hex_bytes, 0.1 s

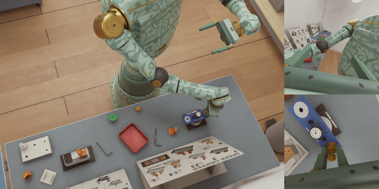R 412 1321 481, 0 100 0, 6 0 100, 23. L 341 989 689, -92 7 -38, -38 -9 92, 110. Base. Camera 2288, 5 92 39, 100 -5 0

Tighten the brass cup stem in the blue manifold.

800800800802804A5EE13800800800800800800000800800800
